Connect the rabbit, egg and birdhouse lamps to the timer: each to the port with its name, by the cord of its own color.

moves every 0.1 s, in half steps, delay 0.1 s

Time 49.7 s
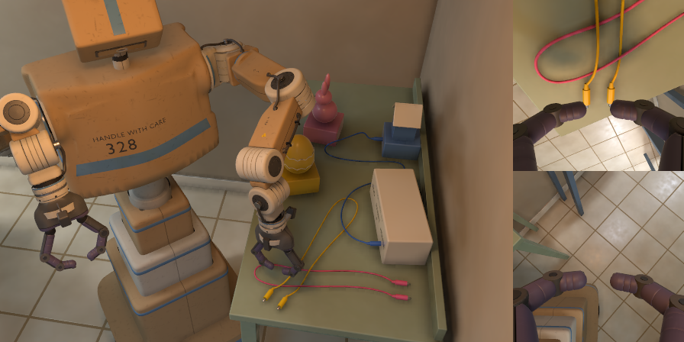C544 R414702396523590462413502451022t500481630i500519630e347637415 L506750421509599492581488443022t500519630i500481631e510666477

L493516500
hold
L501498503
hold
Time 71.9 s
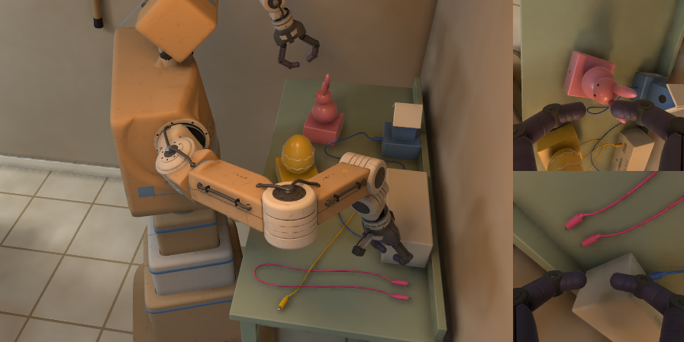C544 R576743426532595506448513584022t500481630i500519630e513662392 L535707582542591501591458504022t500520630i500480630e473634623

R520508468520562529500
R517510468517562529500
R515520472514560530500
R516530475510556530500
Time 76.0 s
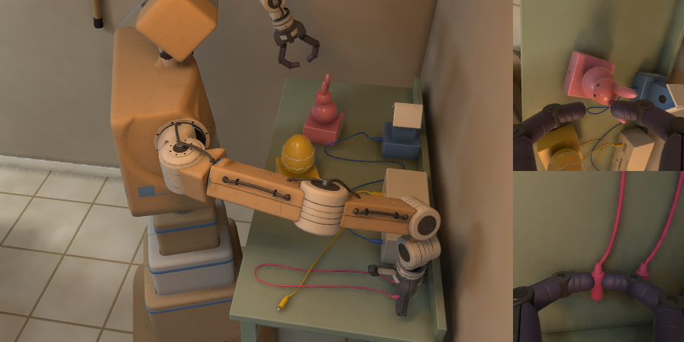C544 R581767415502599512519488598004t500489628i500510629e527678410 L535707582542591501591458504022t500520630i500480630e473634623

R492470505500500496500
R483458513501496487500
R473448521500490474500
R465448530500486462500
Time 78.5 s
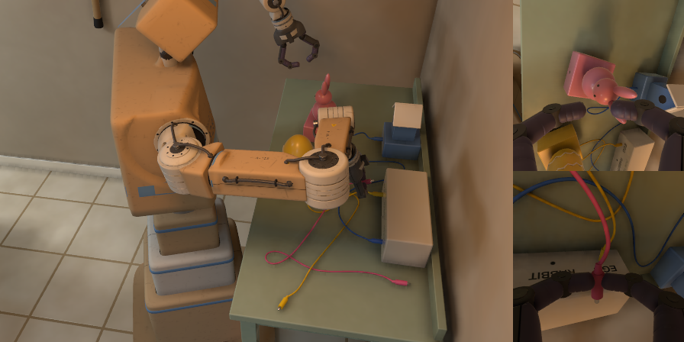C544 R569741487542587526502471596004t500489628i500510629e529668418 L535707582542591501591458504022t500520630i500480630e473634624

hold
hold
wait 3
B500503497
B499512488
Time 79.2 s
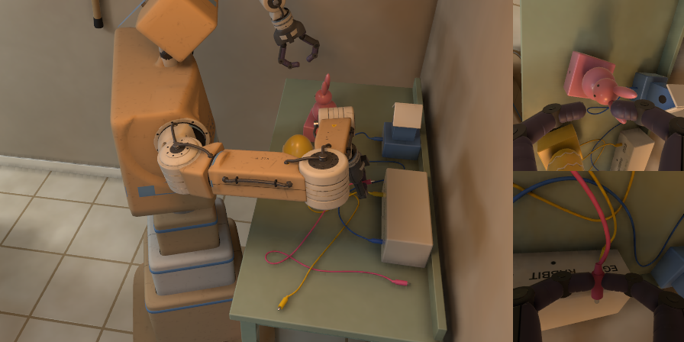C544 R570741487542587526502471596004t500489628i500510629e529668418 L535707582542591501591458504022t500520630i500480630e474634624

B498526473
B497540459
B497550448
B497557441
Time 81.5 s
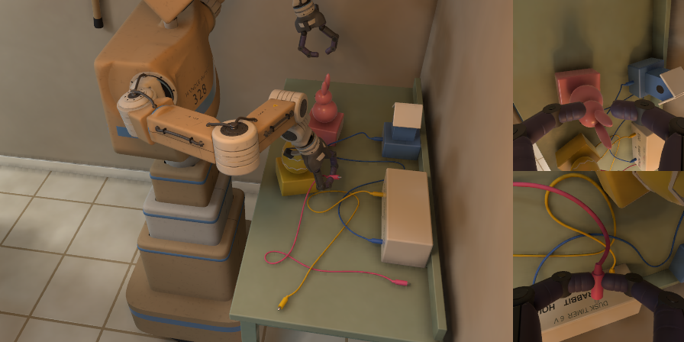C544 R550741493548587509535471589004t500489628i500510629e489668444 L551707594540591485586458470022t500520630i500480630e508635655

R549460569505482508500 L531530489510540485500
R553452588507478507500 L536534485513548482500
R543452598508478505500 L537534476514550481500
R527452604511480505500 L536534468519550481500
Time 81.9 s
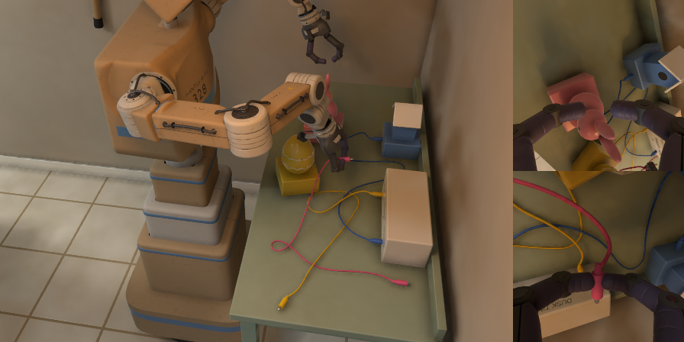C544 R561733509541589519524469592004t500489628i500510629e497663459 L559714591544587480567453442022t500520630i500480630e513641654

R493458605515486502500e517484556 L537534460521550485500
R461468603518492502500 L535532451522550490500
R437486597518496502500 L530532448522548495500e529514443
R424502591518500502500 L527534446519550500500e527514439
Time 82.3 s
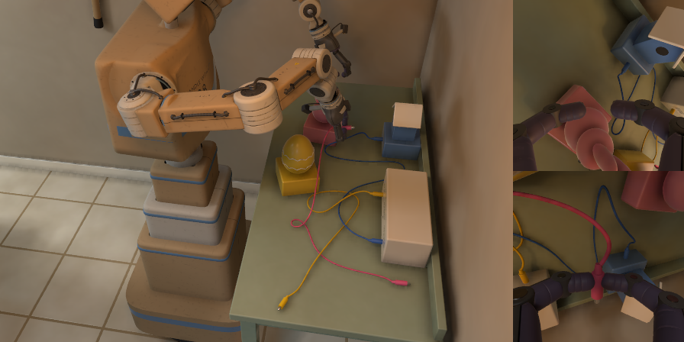C544 R557725533536587532516460590004t500489628i500510629e499662468 L567722582543587477536460416022t500520630i500480630e519644644

R421518585517502503500 L524538451515550507500
R421532588516502508500 L519542458510550511500
R429542590515502510500 L514544466500550514500
R436550590514500511500 L509548475495550516500
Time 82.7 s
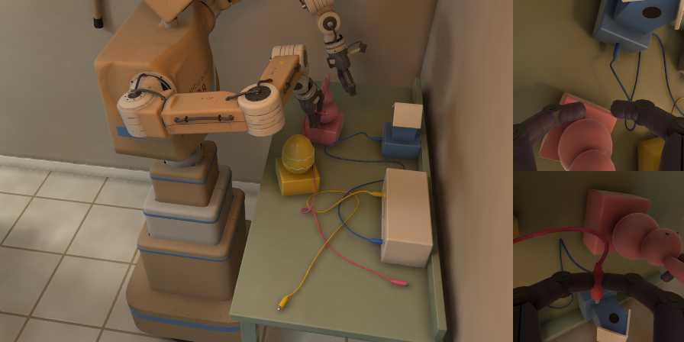C544 R541731552534584542519450584004t500489628i500510629e502669473 L572732572528592472504470405022t500520630i500480630e524650635

R444558590513498513500 L504554482490548515500
R451564585513498513500 L498560485486544515500
R461572582513498513500e504560550 L493568489483540513500
R471574572512498510500 L490568489485532509500
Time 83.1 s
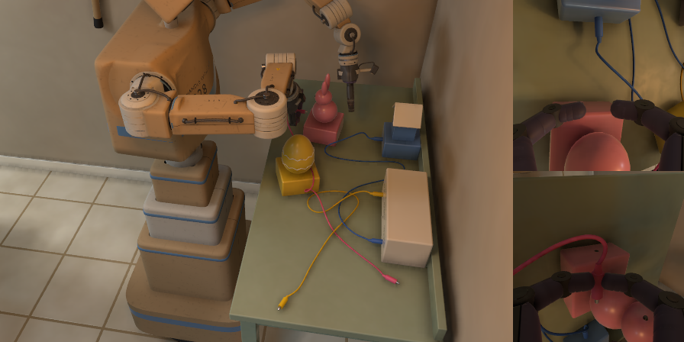C544 R530744572525583550524444580004t500489628i500510629e504681485 L573745567505591459476461411022t500520630i500480630e528662631

R483570553509498508500 L488560493490522505500
R495558530506498506500 L487546494493512503500
R504540512t500519486i500470475 L489530495
R504522500 L493516496
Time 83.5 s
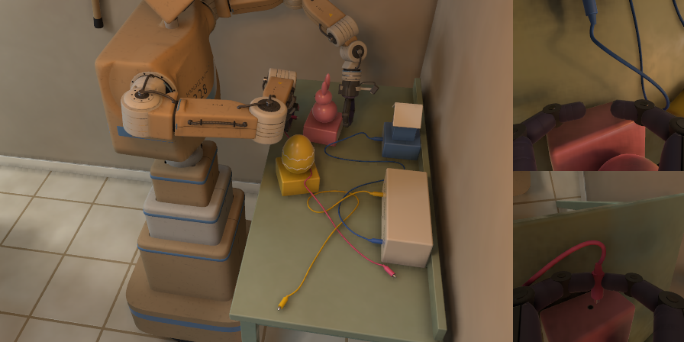C544 R527759583519581555526442577004t500489628i500510629e503691492 L570757566494588452465454419022t500520630i500480630e530671630

R502508497 L495506497
hold
R498498499
hold
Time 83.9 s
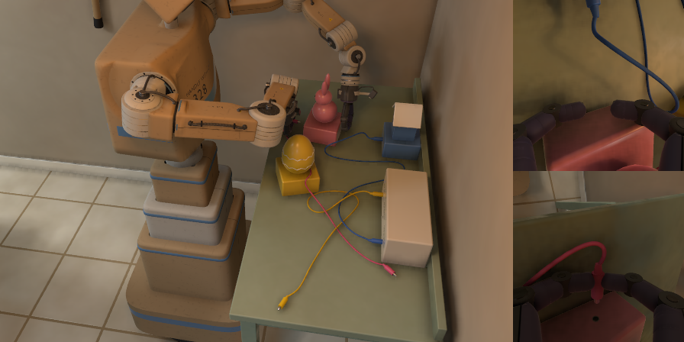C544 R528761583520581555526442577004t500489628i500510629e503692492 L570759565495588452465454419022t500520630i500480630e530672630

hold
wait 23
R506496494 L493496500
R514496490502500501500 L488496500
R518496490 L488496500
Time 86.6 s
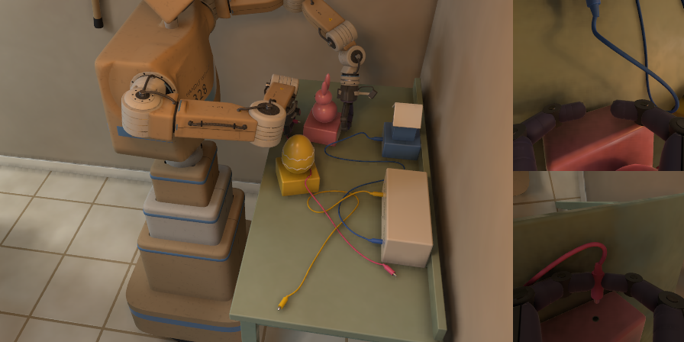C544 R529761582519581555526442577004t500489628i500510629e503692491 L569759566495588452465454419022t500520630i500480630e530672630

R517496492 L491496499
R511496493 L493496500
R509496494 L493496500
R508496495 L493496500
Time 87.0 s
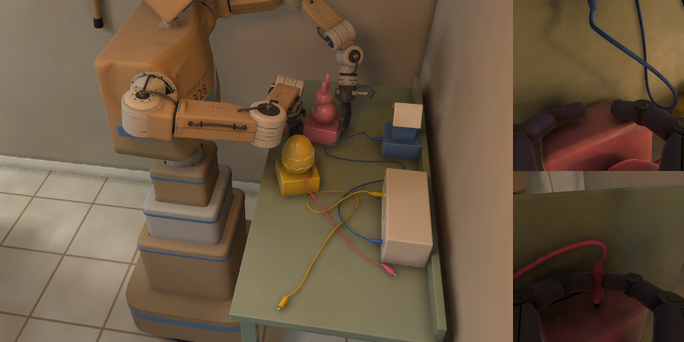C544 R533761581519581556527441576004t500489628i500510629e503692491 L568759566495588452465454419022t500520630i500480630e530671631

R508496495 L493496500
R509496494 L493496500
R511496493500500500500 L493498500
R513498491 L490498501
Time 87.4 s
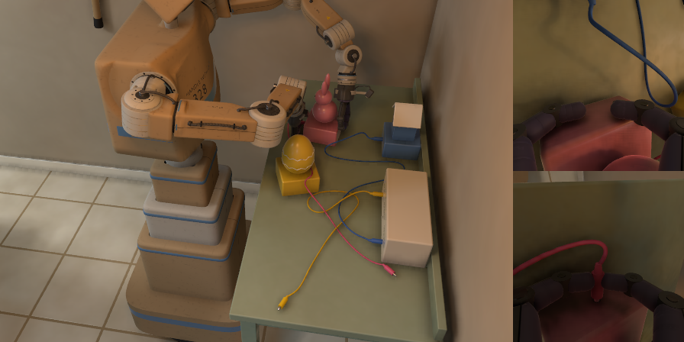C544 R534761580519581556526441576004t500489628i500510630e503692491 L567759566495588452465454418022t500520630i500480630e529671632

R514498492 L487498501
R514498492 L483498504i500501501
R513498491 L482500505
R514496490 L481500504
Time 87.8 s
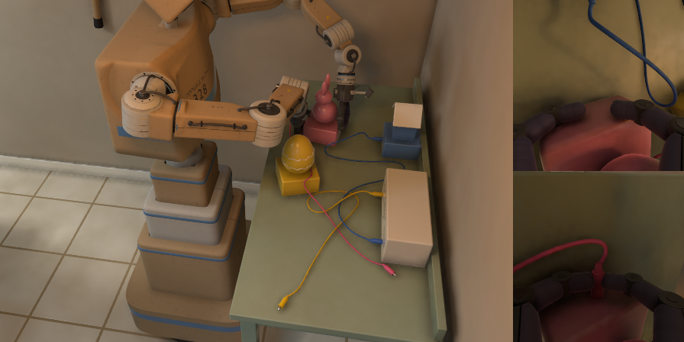C544 R536761580518581556526441576004t500489628i500510630e503692491 L567758566495588452465454418022t500519630i500480631e529671633

R512494489 L479502503
hold
R514496490
L481502504
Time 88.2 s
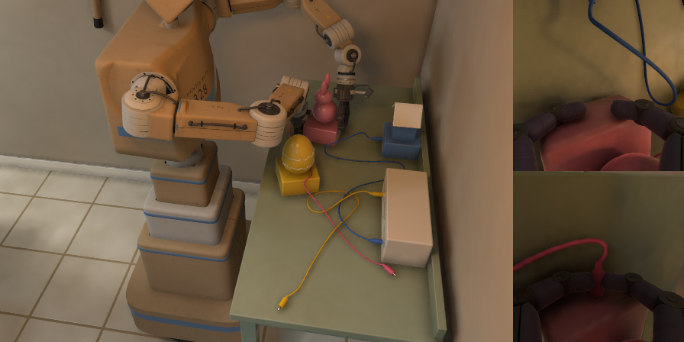C544 R536761580518581556526441577004t500489628i500509630e503692491 L567758566495588452465454418022t500520630i500481631e529670633

Li500501499
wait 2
R508496491 L485502502
R504496493 L487500501
R499496494 L493496500
R495496497 L497494498
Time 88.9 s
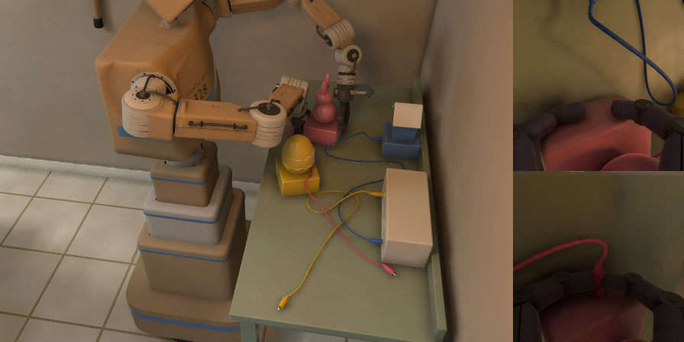C544 R536761580519581556526441576004t500489628i500509630e503692491 L567759566494588452466454418022t500520630i500481631e529671632

R492498497 L499494497t500501500
R488498500
L498496499
hold
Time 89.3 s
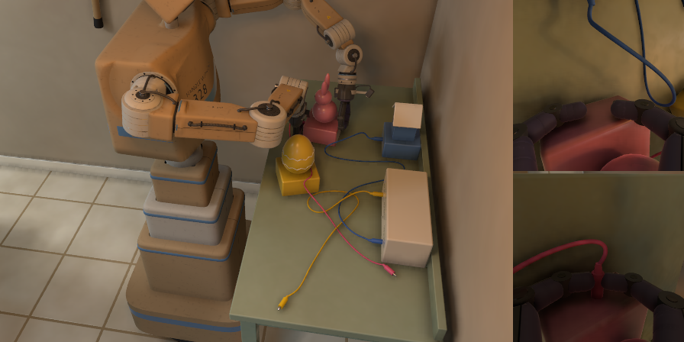C544 R535761580519581555527441576004t500489628i500510630e503692491 L567758566494588452465454418022t500520630i500481630e529671632

Lt500499500
hold
Rt500515490i500475482
Rt500505497i500490495
Rt500499500i500501500
Rt500497500i500503500
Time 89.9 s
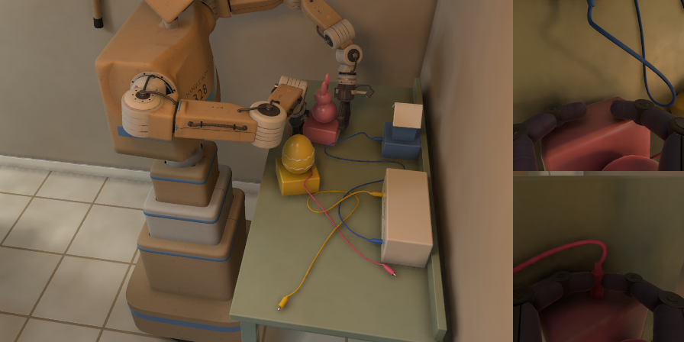C544 R535761580519581556527441576005t500488629i500510630e503692491 L568758566495588452465454419021t500519630i500481630e529671632

Rt500495500i500504500
Rt500492501i500509500
Rt500494501
Rt500498501i500505500
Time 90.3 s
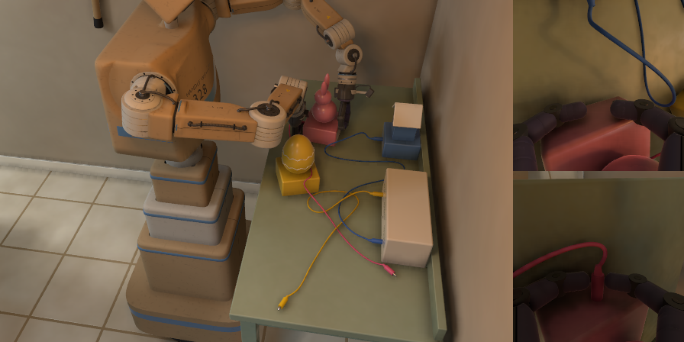C544 R534761580519581556527441577019t500481629i500517630e503692491 L568758566495588452465454419021t500519630i500481630e529671632

Ri500501500
hold
R498494496 L498496499
R495486492 L501494498
R492478486e503484488 L502492497
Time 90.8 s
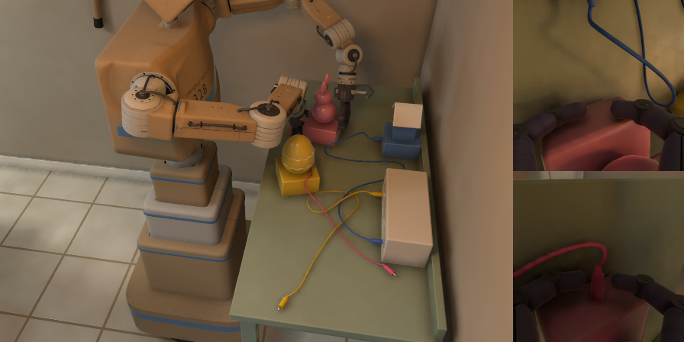C544 R534761580519581556527441576022t500480630i500519630e503691490 L568758566495588452465454419021t500519630i500481630e529671632

R488470478e504478479 L499490497
R483460471497502501500e504470474 L498488499
R479436454493506503500 L500486500
R478414434490512505500 L500484500
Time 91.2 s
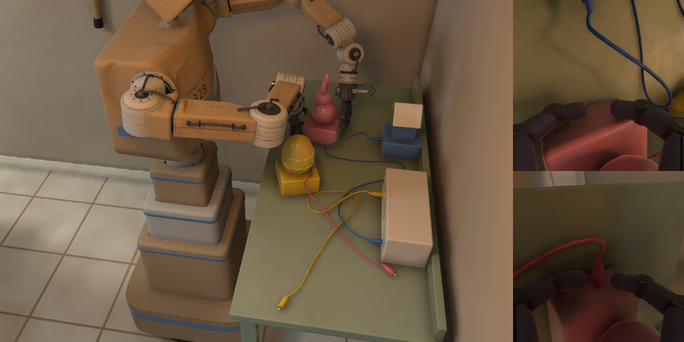C544 R532753574519582554528442577022t500480630i500519630e504684484 L569756566495588452465454419021t500519630i500481630e529670631

R482408420485516505500 L501484498
R487410416484518507500 L501482498501498498500
R490414411484522507500 L503480499
R491418405483526508500e477410457 L504480498501498498500
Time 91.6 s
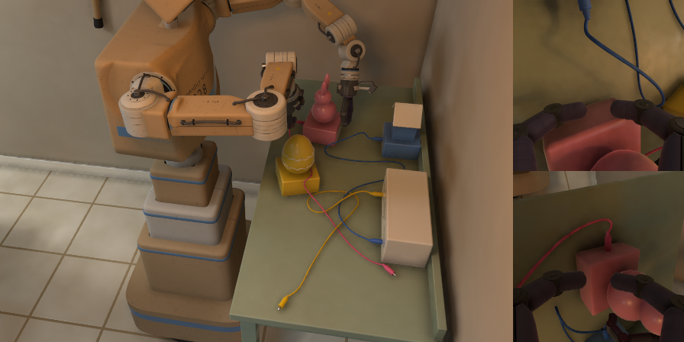C544 R529735557522587544539451578022t500480630i500519630e502669474 L570753566495588453466454418021t500519630i500481630e529668631

R494424400485530509500e464392456 L505478496502496497500
R498432397487532509500e455400455 L506478494503496495500
R500444394489534510500e453426451 L507480493501496494500
R501454385489540510500e449438449 L506480490503494492500
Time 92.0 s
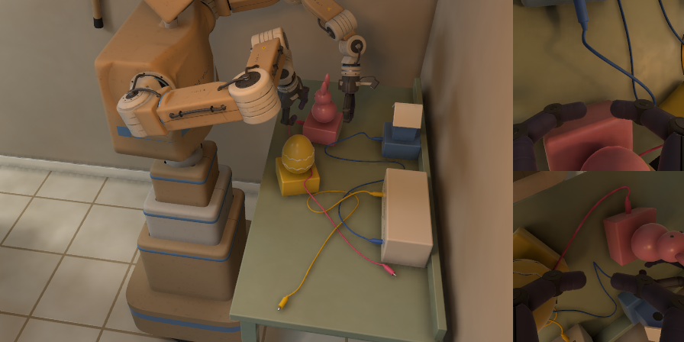C544 R529720536526592529558461571022t500480630i500519630e493649463 L572749565499589454466456417021t500519630i500481630e529665630

R501470382492544509500e453460447 L505484489504492493500
R503484382496546510500e452472444 L506488487505492492500
R502498383499544509500e457488445 L507492485504492490500
R498508383501544510500e462506443 L505492484504490490500
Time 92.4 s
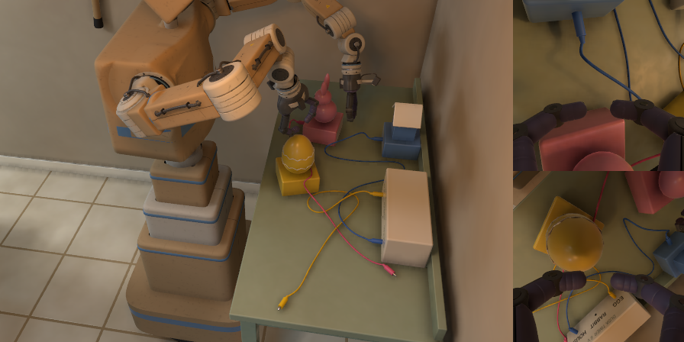C544 R530715510527595517581468549022t500480630i500519630e482642450 L574747562507590457469460414021t500519630i500481630e528663629

R494518385501544510500e462508448 L504494486504492490500
R492524384503546511500e461510449 L504496486504492490500
R489526389503542511500e466520453 L504496486504492490500
R486530387503542511500e468530454 L505498484504492490500
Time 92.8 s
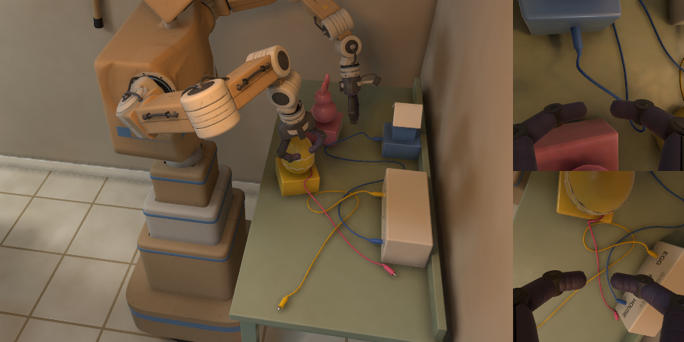C544 R529719484524597511595475519022t500480630i500519630e473645438 L575746559515590460472465411021t500519630i500481630e528662626

R483534388500540512500e468526461 L505498484505492492500
R481534391500538512500e470514472 L504494486505492492500
R478536392500538512500e474516474 L506492487504492490500
R475536392500536512500e480524476 L507492485503492492500
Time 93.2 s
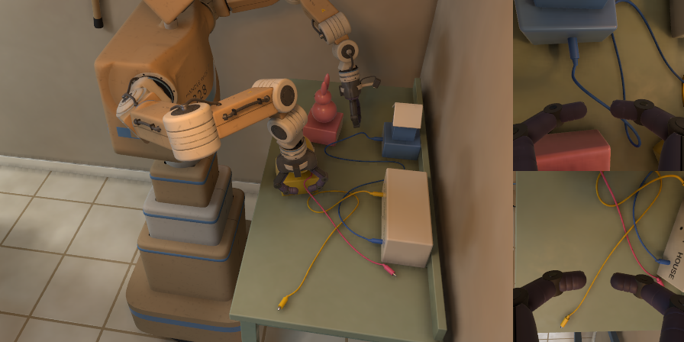C544 R525728459517598506598483490022t500480630i500519630e465650430 L577746556523590464475470408021t500519630i500481630e528661621

R474540391499536513500e487528480 L507490485505494492500
R474544394499536513500e492526486 L506488487505494492500
R473548396497536512500 L506486490504494490500
R472548402495534511500 L506488494504494490500
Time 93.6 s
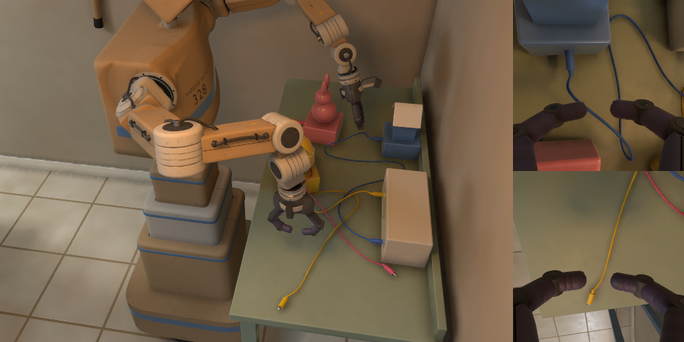C544 R520738435508600504593493463022t500480630i500519630e462656425 L579744552531590469478474406021t500519630i500481630e527660616

R474554413495530511500 L507488497504494490500
R478558425496524510500 L507488497502494489500
R486550451497514505500 L506490499501494491500
R492534479496506502500 L503492499500494493500
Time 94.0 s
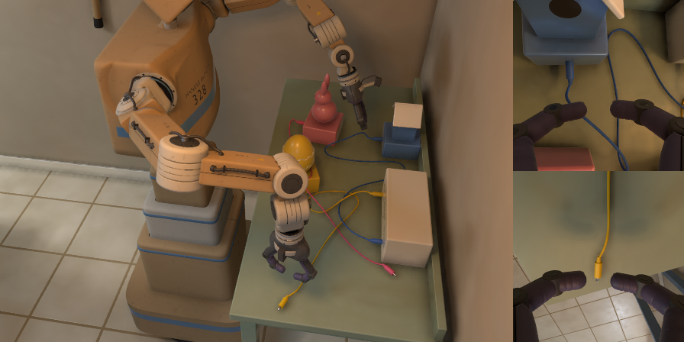C544 R515751416501600501583500445022t500480630i500519630e464663424 L582742551539588472481478404021t500519630i500481630e526659614

R498514496497502501500
L499496502499500497500
hold
hold
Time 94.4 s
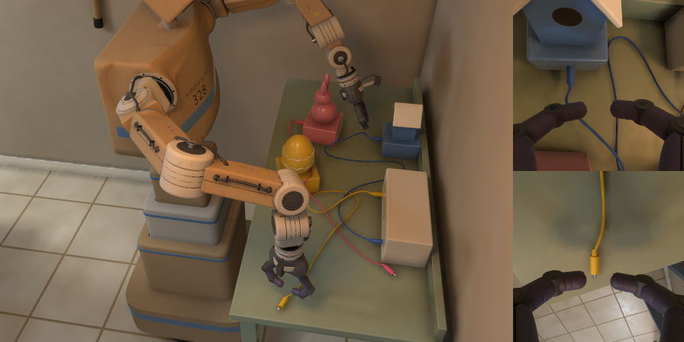C544 R515754414500600500582500443022t500480630i500519630e464664424 L582742550542587473482478404021t500519630i500481630e526658614

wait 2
R497496505 L497498505
R497496508
L497498505
R498496503
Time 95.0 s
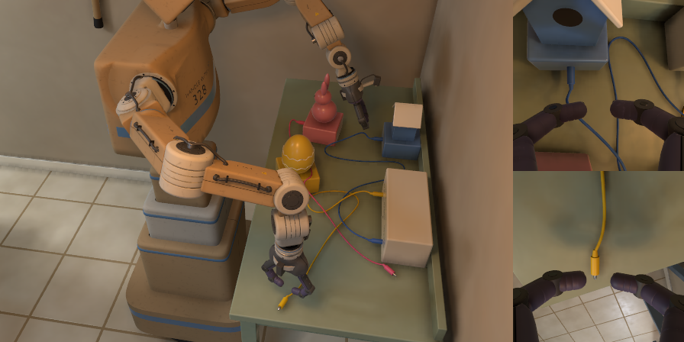C544 R515754415500600500582500443022t500480630i500519630e464664424 L582742551542587473482478404021t500519630i500481630e526658614

hold
hold
R493514500
R488532500500498500500
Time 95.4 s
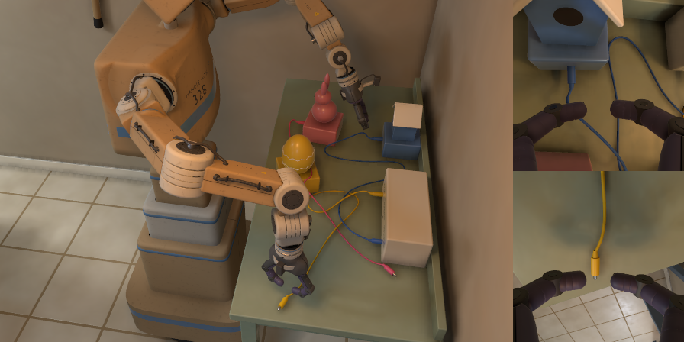C544 R514755415500600500582500443022t500480630i500519630e464665424 L582742551542587473482478404021t500519630i500481630e526658614

R488540500e501536494
R491540499e503536495
R493536500
R496526502
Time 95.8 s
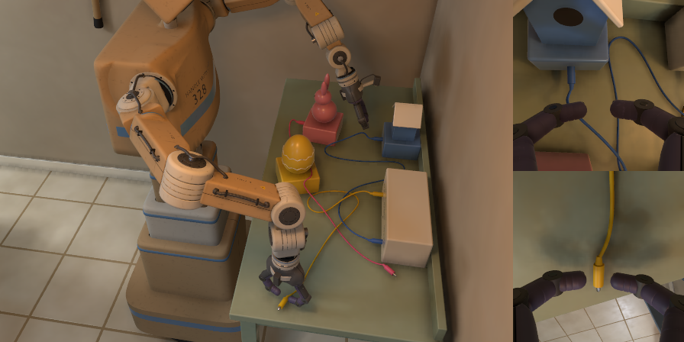C544 R513765414500600500583500444022t500480630i500519630e464671423 L582742551542587473482479404021t500519630i500481630e526658614

R499518502
R499514502
R498506503
R498502503
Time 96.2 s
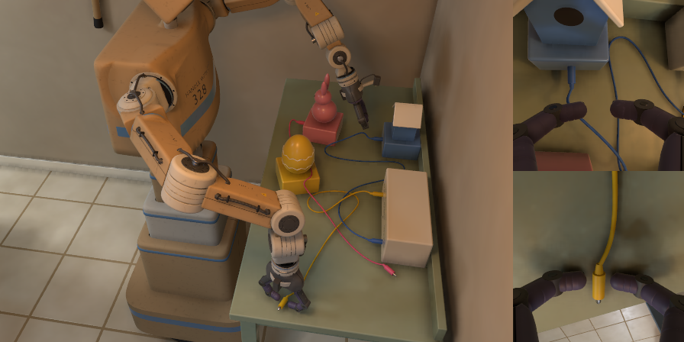C544 R513768414500600500583500444022t500481629i500519630e465673423 L582742551542587473482478404021t500519630i500481630e526658614

Ri500500501
hold
Rt500504501i500496501
hold
Rt500504501i500496501
Rt500503501i500496501
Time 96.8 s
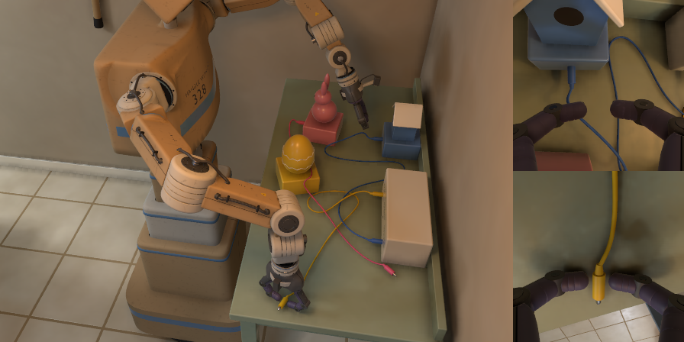C544 R513768414500600500583500444015t500484629i500516630e465673423 L582742551542587473482478404021t500519630i500481630e526658614

Ri500496501
Rt500502501i500496501
Rt500503501i500496501
Rt500502499i500495498
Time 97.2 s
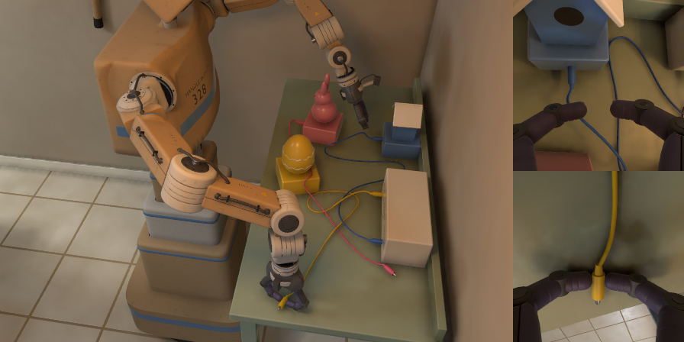C544 R513768414500600500583500444010t500486629i500513630e465673423 L582742551542587473482478404021t500519630i500481630e526658614

Rt500510493i500483489
Rt500516488i500474479
Rt500518487i500472478
Rt500518488i500472479 L498496503
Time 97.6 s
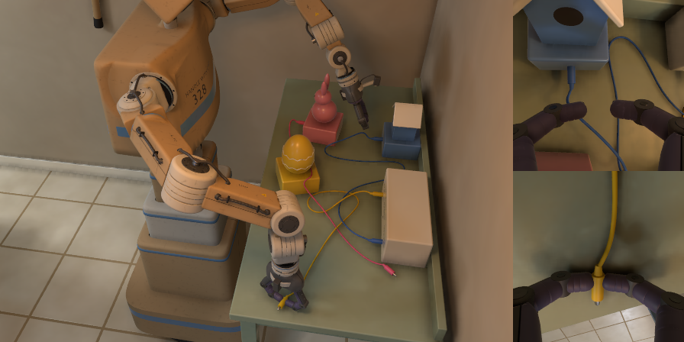C544 R513768414500600500583500444005t500488627i500510628e465673423 L582742551542587473482479404021t500519630i500481630e526658614

Ri500472480
hold
hold
R496488502
R498478503500498500500 L497498501
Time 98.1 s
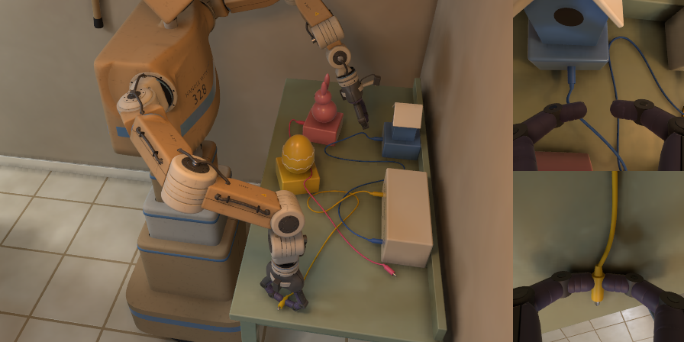C544 R513768414500600500583500444005t500489628i500510629e464673423 L582742551542587473482478404021t500519630i500481630e526658614

R499472506 L490498494499498502500
R497470512499494497500 L480500487499494506500
R500466531496478491500 L472502477497492508500
R503466552494460487500 L468506473495490508500
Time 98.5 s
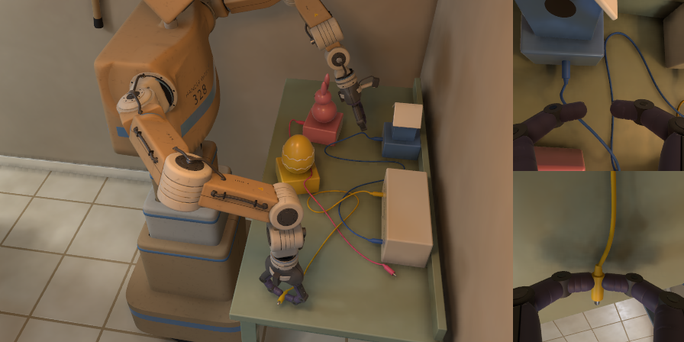C544 R513762417503600499587497451005t500489628i500510629e461670421 L579742547539588473486477404021t500519630i500481630e526659611

R504476569493448484500 L466510472492488509500
R505488579492442483500 L463514472490488508500
R505496583492440483500 L462514474491490506500
R503498585493438484500 L462514474491490506500
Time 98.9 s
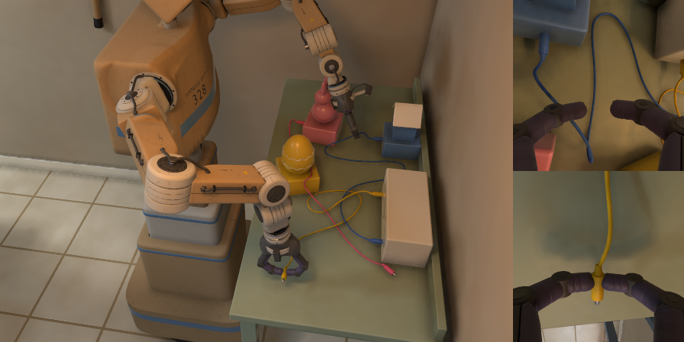C544 R515759433517599497598483492005t500489628i500510629e456670419 L571745541537588471496470405021t500519630i500481630e526661608

R501500585494438487500 L461512476489492510500
R499500584497440489500 L461510476488494511500
R496498589503438492500 L460506477489496514500
R492498587506440494500 L459502479490498515500
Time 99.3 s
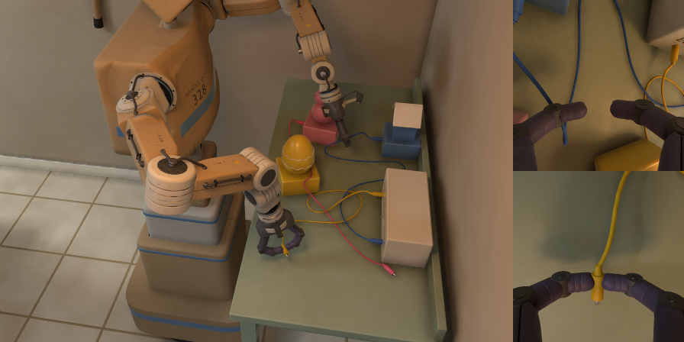C544 R515760452525597505590475537005t500489628i500510629e457671420 L563748535531589466503463407021t500519630i500481630e527664607

R489496590509440496500 L459500479489500517500
R482494588510442499500e521496508 L461500480488500519500
R478494588512444500500e524494510 L460502482491502518500
R475494588512444500500 L461504480491502518500
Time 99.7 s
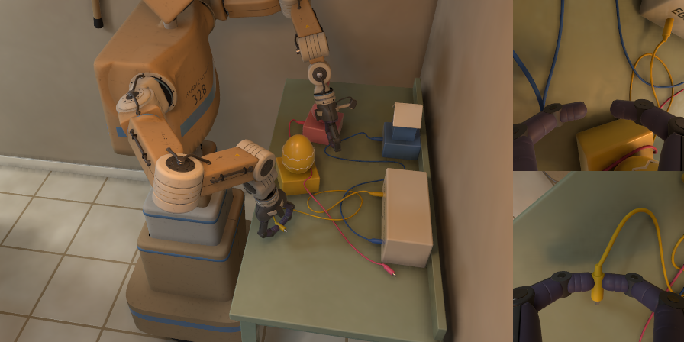C544 R512759471521595522565470570005t500489628i500510629e461670422 L554749530519589459509457410021t500519630i500481630e527666608

R471494591512444500500 L462510481492502516500
R470494590512446500500 L469516485494504513500
R469496591511446497500i500472478 L475518487494504510500
R469496591511448497500 L482520491496502507500
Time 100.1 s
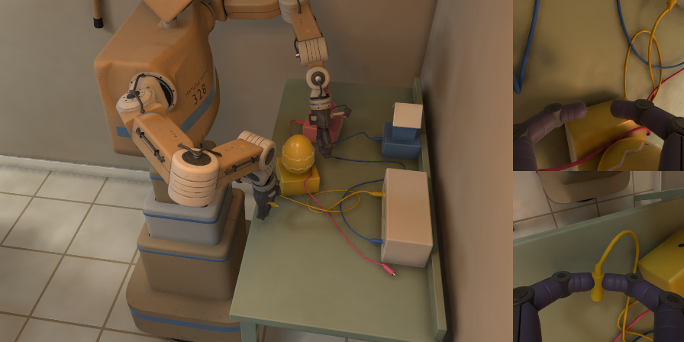C544 R505759491509593536531463588005t500489628i500510629e469671426 L547753525509589455511454412021t500519630i500481630e528671608

R470498592511446497500e553506536 L485518493498500503500
R474502590512450496500e554504541 L489518495499500502500
R483506577512458496500 L492514497499500502500
R492508561509468496500 L494512499
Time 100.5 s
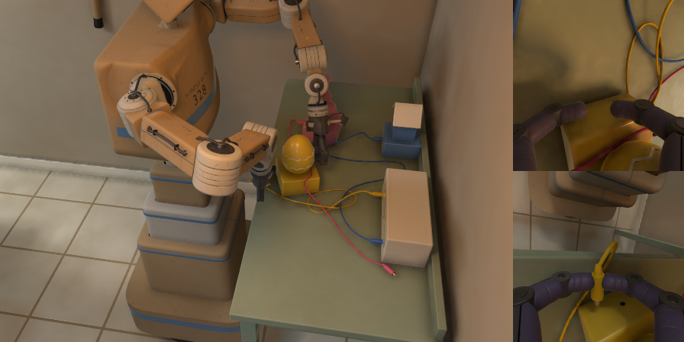C544 R500760510497590544497456590005t500489628i500510629e481672434 L545757524507588454512453412021t500519630i500481630e528674606

R502510539506480499500 L494510499
R509508520503492499500 L496504500
R506504506503498499500 L497500501
hold
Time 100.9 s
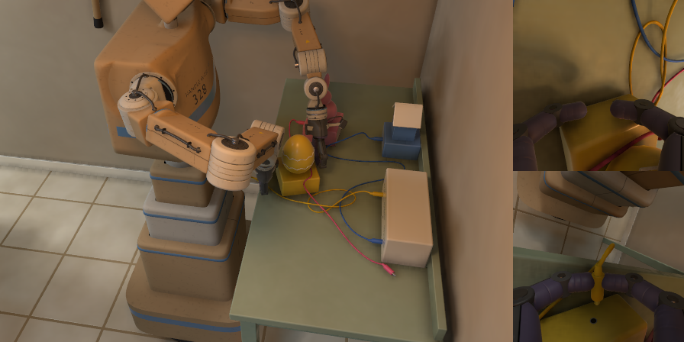C544 R501762515493588547488453587005t500489628i500510629e485675438 L545759523507588454512453413021t500519630i500481630e527675606

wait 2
R498498503
hold
R503496502 L496498502
R512496500 L496498500
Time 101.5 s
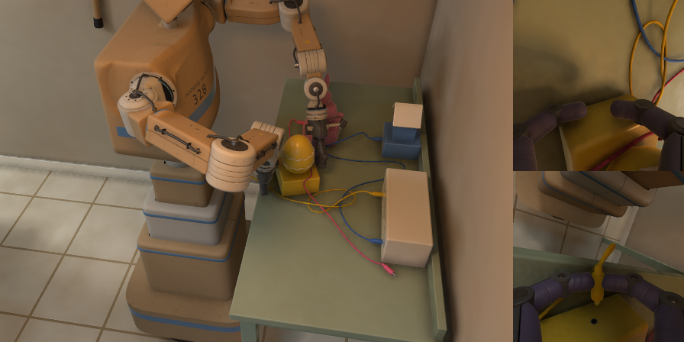C544 R501762515493588547488453587005t500489628i500510629e484675438 L544759523507588454512453413021t500519630i500481630e527675606

R517496499498498499500 L494498499
R519496500 L492498497
R517496503
R512498503 L494498501
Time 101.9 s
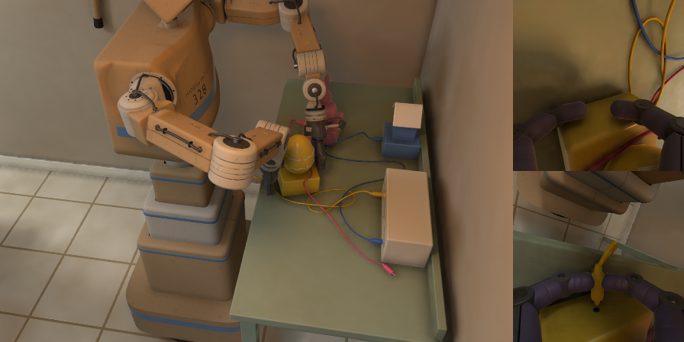C544 R505761515493588546487453587005t500489628i500510629e486674439 L544759522507588454512453413021t500519630i500481630e527676605

R510498504 L494496501
R510496504 L494496501
R510496504 L494496501
R512496503 L493498503
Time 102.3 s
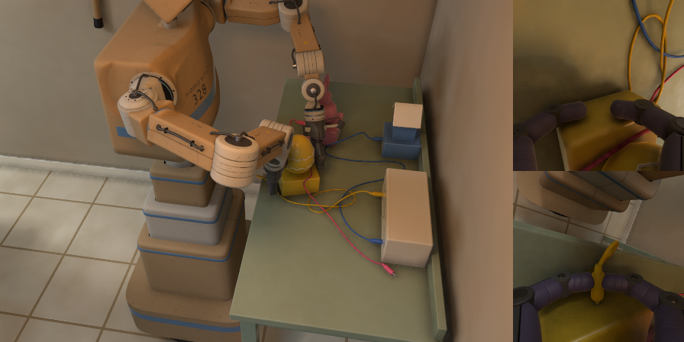C544 R507762515493588546487453587005t500489628i500510629e487674440 L543759522507588454512453413021t500519630i500481630e527675605

R514496504 L492498502
R516496505 L488498500i500499500
R516496505 L484498499
R517498506 L479500499t500501500
